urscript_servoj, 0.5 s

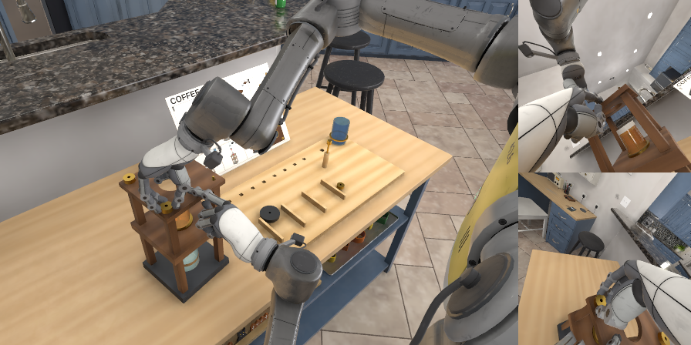R joints 94 27 -98 105 50 -52 83, 606 137 320, -1 0 -100, 82 57 -1, 12, tips 17 38 133, 27 69 136, 6 62 133, -11 47 60. L joints 18 30 -65 105 -72 -73 99, 569 89 251, 87 6 -48, -48 -4 -88, 0, tips 27 -85 102, 30 -119 131, 5 -44 70, -11 -40 63. Torso joints 865. Base. Camera 186 463 836, 42 -64 -65, -83 -56 2
servoj([1.6423, 0.4777, -1.7099, 1.8380, 0.8663, -0.9105, 1.4415]) # right
rq_move(226) # right
set_thumb([0.017, 0.038, 0.133]) # right
set_index([0.027, 0.069, 0.136]) # right
set_middle([0.006, 0.062, 0.133]) # right
set_ring([-0.011, 0.047, 0.060]) # right
servoj([0.3184, 0.5197, -1.1358, 1.8311, -1.2519, -1.2798, 1.7197]) # left
rq_move(255) # left
set_thumb([0.027, -0.085, 0.102]) # left
set_index([0.030, -0.119, 0.131]) # left
set_middle([0.005, -0.044, 0.070]) # left
set_ring([-0.011, -0.040, 0.063]) # left
set_torso([0.865])
set_base([0.000, 0.000, 0.0000])

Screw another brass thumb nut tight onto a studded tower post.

servoj([1.6753, 0.1909, -1.6027, 1.6300, 1.1329, -1.6622, 2.3286]) # right
rq_move(255) # right
set_thumb([0.017, 0.047, 0.130]) # right
set_index([0.026, 0.062, 0.133]) # right
set_middle([0.007, 0.061, 0.133]) # right
set_ring([-0.011, 0.046, 0.060]) # right
servoj([0.3193, 0.5198, -1.1327, 1.8379, -1.2238, -1.2769, 1.6972]) # left
set_thumb([0.028, -0.085, 0.102]) # left
set_index([0.028, -0.096, 0.136]) # left
set_middle([0.006, -0.043, 0.069]) # left
set_ring([-0.011, -0.040, 0.064]) # left
set_torso([0.862])
set_base([0.000, 0.000, -0.0002])
